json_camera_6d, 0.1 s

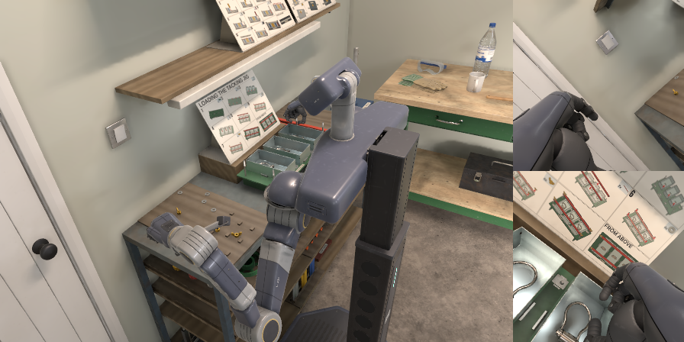R 183 -222 1834, 5 85 53, -87 -22 43, 15, tips 17 26 107, 17 68 108, 7 44 74, -10 41 65, -22 40 58. L -236 181 1046, -25 53 81, 61 74 -29, 51, tips 15 -2 124, 14 -92 125, 6 -44 74, -10 -40 66, -21 -39 59. Base. Camera 1038, -7 -82 -57
{"right": {"position": [0.183, -0.222, 1.834], "rotation": [-0.483, 0.485, -0.729, -0.874, -0.221, 0.432], "gripper": 0.015, "thumb": [0.017, 0.026, 0.107], "index": [0.017, 0.068, 0.108], "middle": [0.007, 0.044, 0.074], "ring": [-0.010, 0.041, 0.065], "little": [-0.022, 0.040, 0.058]}, "left": {"position": [-0.236, 0.181, 1.046], "rotation": [0.753, -0.420, 0.506, 0.609, 0.737, -0.295], "gripper": 0.051, "thumb": [0.015, -0.002, 0.124], "index": [0.014, -0.092, 0.125], "middle": [0.006, -0.044, 0.074], "ring": [-0.010, -0.040, 0.066], "little": [-0.021, -0.039, 0.059]}, "base": [0.000, 0.000, 0.000]}

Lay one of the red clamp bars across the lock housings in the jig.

{"right": {"position": [0.162, -0.224, 1.806], "rotation": [-0.340, 0.520, -0.784, -0.938, -0.133, 0.319], "gripper": 0.015, "thumb": [0.017, 0.026, 0.107], "index": [0.017, 0.068, 0.108], "middle": [0.007, 0.044, 0.074], "ring": [-0.010, 0.040, 0.066], "little": [-0.022, 0.040, 0.059]}, "left": {"position": [-0.236, 0.181, 1.046], "rotation": [0.753, -0.421, 0.505, 0.609, 0.736, -0.295], "gripper": 0.051, "thumb": [0.015, -0.001, 0.124], "index": [0.014, -0.092, 0.125], "middle": [0.006, -0.044, 0.074], "ring": [-0.010, -0.040, 0.066], "little": [-0.021, -0.039, 0.059]}, "base": [0.000, 0.000, 0.000]}
